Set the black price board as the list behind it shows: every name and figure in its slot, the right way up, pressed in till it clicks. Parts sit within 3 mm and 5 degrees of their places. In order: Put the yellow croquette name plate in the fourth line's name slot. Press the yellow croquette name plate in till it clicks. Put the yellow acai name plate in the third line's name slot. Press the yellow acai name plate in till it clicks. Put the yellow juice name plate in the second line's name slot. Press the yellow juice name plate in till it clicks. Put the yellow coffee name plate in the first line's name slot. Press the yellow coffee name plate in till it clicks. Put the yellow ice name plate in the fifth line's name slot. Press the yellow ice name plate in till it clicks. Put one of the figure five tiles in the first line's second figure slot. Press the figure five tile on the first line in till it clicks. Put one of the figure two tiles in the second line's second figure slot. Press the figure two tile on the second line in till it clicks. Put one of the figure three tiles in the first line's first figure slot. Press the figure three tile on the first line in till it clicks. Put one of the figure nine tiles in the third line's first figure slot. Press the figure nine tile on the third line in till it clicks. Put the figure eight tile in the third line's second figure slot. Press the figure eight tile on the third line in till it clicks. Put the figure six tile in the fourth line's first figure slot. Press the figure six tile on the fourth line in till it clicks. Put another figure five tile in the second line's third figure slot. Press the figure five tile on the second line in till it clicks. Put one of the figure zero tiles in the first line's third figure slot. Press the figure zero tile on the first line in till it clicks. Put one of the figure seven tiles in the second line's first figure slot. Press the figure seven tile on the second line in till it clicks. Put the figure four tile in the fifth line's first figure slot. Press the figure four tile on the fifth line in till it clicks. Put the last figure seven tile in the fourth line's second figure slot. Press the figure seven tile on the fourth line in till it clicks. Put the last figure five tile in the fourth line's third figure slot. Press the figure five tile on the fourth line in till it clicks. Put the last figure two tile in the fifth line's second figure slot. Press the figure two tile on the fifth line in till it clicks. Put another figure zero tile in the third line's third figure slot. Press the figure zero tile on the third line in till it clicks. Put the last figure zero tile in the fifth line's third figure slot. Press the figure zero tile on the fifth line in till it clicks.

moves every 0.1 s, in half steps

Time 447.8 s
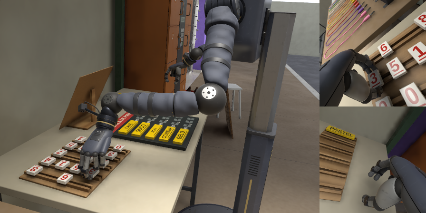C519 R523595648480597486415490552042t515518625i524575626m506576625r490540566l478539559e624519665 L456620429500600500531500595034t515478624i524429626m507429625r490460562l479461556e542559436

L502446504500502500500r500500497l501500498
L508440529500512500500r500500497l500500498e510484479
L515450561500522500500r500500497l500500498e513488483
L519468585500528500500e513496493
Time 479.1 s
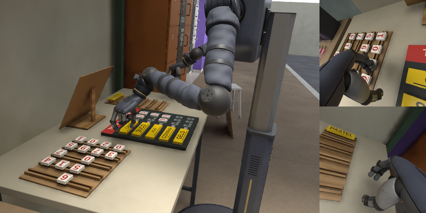C519 R523595648480597486415490552042t515518625i524575626m506576625r490540566l478539559e624519665 L471607487503600503587496549042t515482624i524425625m506425625r490460566l478461559e546560436

L448500402492470495500e479488488
L448500402492470495500e475490492
L450500402492470495500e472490496
L450500402491468493500e468490498
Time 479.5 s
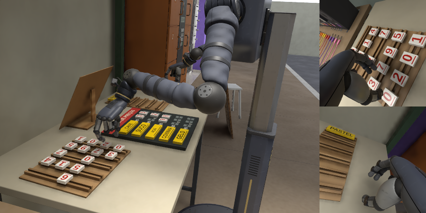C519 R523595648480597486415490552042t515518625i524575626m506576625r490540566l478539559e624519665 L460607465508600498573495568042t515482624i524425625m506425625r490460566l478461559e541557434

L450500402491468493500e462490501
L450500402492470495500e460490501
L448500402492470495500e456488503
L448500402492470495500
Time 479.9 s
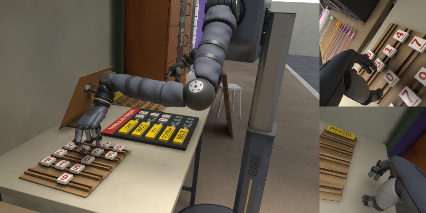C519 R523595648480597486415490552042t515518625i524575626m506576625r490540566l478539559e624519665 L449607443514599495555496583042t515482624i524425625m506425625r490460566l478461559e532555434

L450504402492470495500
L450508402492470495500
L458518419492476495500
L474534450494486496500
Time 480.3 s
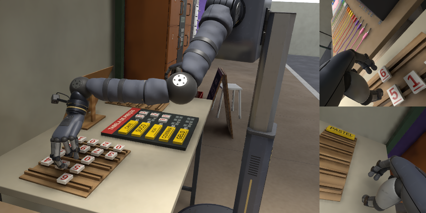C519 R523595648480597486415490552042t515518625i524575626m506576625r490540566l478539559e624519665 L439609422520598494536499593042t515482624i524425625m506425625r490460566l478461559e519552439

L488534477496494498500
L498518494
L500504500
hold
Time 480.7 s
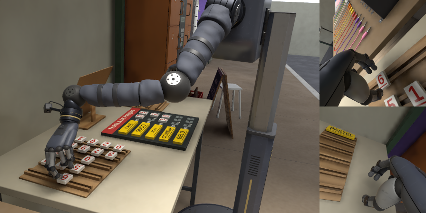C519 R523595648480597486415490552042t515518625i524575626m506576625r490540566l478539559e624519665 L438614419521598493533500594042t515482624i524425625m506425625r490460566l478461559e516552441

hold
L498506498500498500500
L498512496
L500518498500498502500
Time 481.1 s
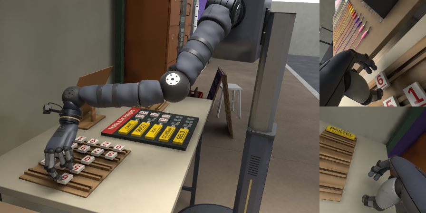C519 R523595648480597486415490552042t515518625i524575626m506576625r490540566l478539559e624519665 L437615419521598493532500595042t515482624i524425625m506425625r490460566l478461559e515552442

L500522500
L500524500
L500520500
L500512500
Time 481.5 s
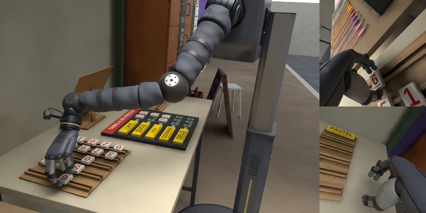C519 R523595648480597486415490552042t515518625i524575626m506576625r490540566l478539559e624519665 L437620419520598493532500595042t515482624i524425625m506425625r490460566l478461559e515553444

hold
hold
hold
Lt500495500i500505500m500505500
hold
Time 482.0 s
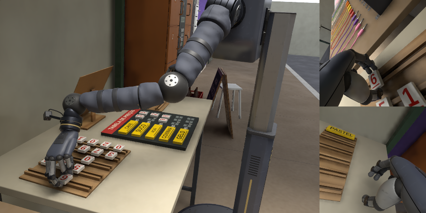C519 R523595648480597486415490552042t515518625i524575626m506576625r490540566l478539559e624519665 L437620419520598493532500595038t515480624i524427625m506427625r490460566l478461559e515554444

Li500505500m500505500
Lt500501500i500505500m500505500
Lt500498500i500501500m500501500
Lt501493499i500502499m500502499r500500499l501500499
Lt501487498i499503499m500502499r500500497l501500497
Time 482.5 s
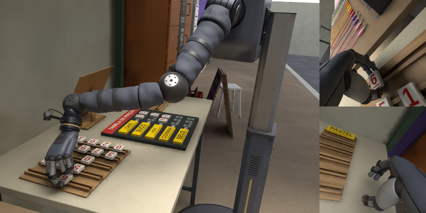C519 R523595648480597486415490552042t515518625i524575626m506576625r490540566l478539559e624519665 L437620419520598493532500595035t515480624i524430625m507430625r490460565l479461559e515554444

Lt501487498i499505499m500504499
L500484500t501487498i499506499m500506499r500500497l501500497
L500458500m499506498r500500497l501499498
L509442513500506500500l501499498
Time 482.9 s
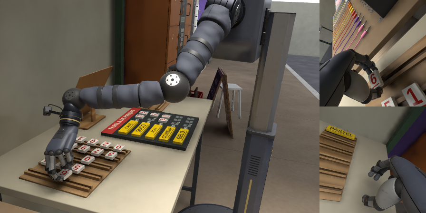C519 R523595648480597486415490552042t515518625i524575626m506576625r490540566l478539559e624519665 L437614419520598493532500595033t515478624i524430625m506430625r491460561l480460555e516553442

L529444540500514500500r499500497l500500498e537494463
L545458563500520498500e551498462
L556478580500526498500r500499497l500500498
L561492588500530500500
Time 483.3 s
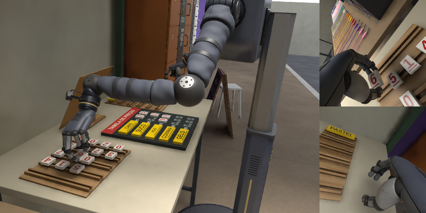C519 R523595648480597486415490552042t515518625i524575626m506576625r490540566l478539559e624519665 L448607433519598489548501588033t515478625i523430625m506430625r490459558l479460553e526553435

L563500589502532500500
L565502589502532498500r499499498l500499499
L563504589502530498500e540504493
L563504589500530500500e534504493
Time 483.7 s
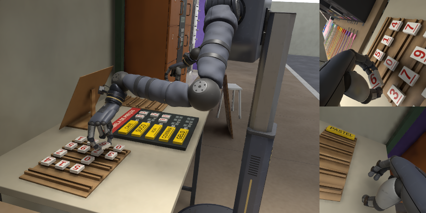C519 R523595648480597486415490552042t515518625i524575626m506576625r490540566l478539559e624519665 L461607453516598485567501574033t515478625i523430625m506430625r490458557l479459552e537555433

L563502589500530500500r500499499l500499499e530506498
L563502589502530498500e526508502
L563502587502532498500e521508506
L563502587500532500500e517512509
